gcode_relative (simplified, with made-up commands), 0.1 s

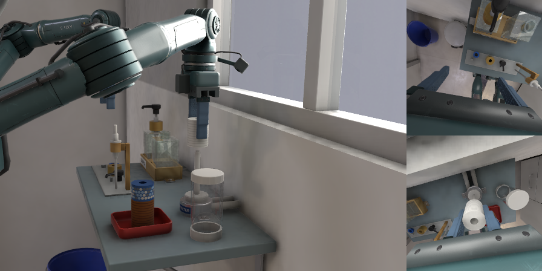R 526 -124 173, -1 -1 -100, -3 -100 1, 39. L 405 259 189, 0 0 -100, 0 -100 0, 110. Base. Camera 214 -974 338, 35 92 -19, 94 -35 2

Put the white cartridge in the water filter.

T1 G91 G1 X-0.4 Y0.0 Z-6.6 A0.0 B0.0 C0.0 S26.5
